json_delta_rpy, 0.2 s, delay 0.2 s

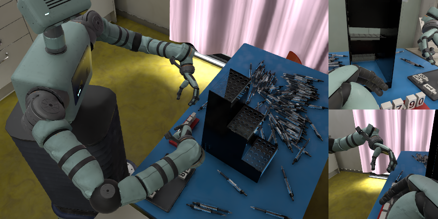R 441 -84 142, -64 37 -67, 50 87 0, 19, tips 12 17 104, 13 62 105, 5 36 62. L 470 104 120, -34 -68 -65, -88 48 -4, 45, tips 13 -10 104, 18 -68 105, 4 -68 105. Base. Camera 506 -769 1081, -9 64 -76, 99 13 -1

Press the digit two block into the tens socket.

{"done": true}
